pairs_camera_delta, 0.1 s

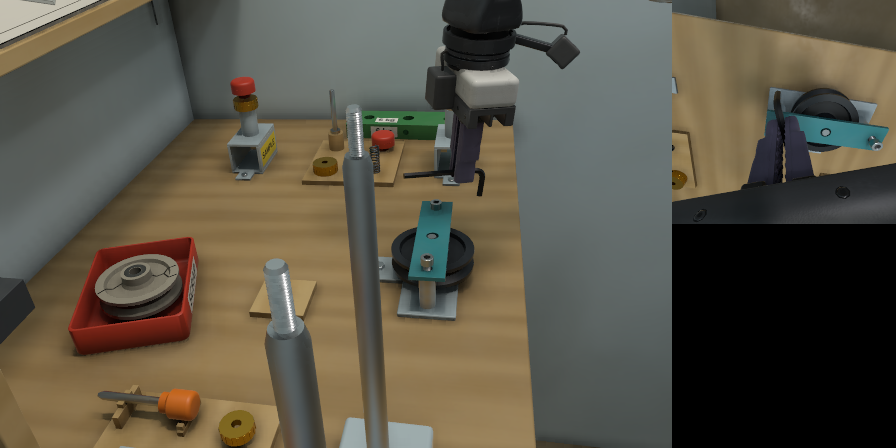R 139 -61 679, 0 84 55, 18 54 -83, 5. Base. Camera 421, -8 -85 -52

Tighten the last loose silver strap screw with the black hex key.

position x=-3 y=+0 z=-4 rotation rx=+0.2 ry=+19.1 rz=+12.1 grip=-5 | base forward=+0 left=+0 turn_left=+0.0
